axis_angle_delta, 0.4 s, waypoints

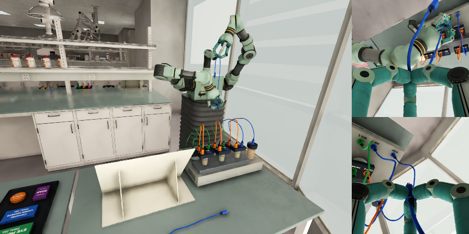R 403 -100 347, -4 53 -84, -7 84 54, 8, tips 0 -12 132, 10 6 132, -11 6 132. L 363 -115 668, 4 -43 -90, -7 90 -43, 0, tips 0 8 133, 6 -4 133, -6 -4 133. Base. Camera 1372 -771 658, -88 33 -33, 34 94 4

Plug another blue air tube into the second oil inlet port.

right position: 0.9 -1.2 -0.4; rotation: 0.71 0.34 0.62 0.6; gripper: 0.0; thumb: 0.0 1.2 -1.0; index: -1.9 -1.4 -2.0; middle: 2.3 -0.4 -1.6
left position: 0.9 -1.6 -0.4; rotation: 0.81 0.58 0.07 0.9; gripper: 1.4; thumb: 0.0 -1.7 -1.4; index: -2.2 1.3 -2.3; middle: 2.1 1.3 -2.3
base: 5.6 -7.7 2.4
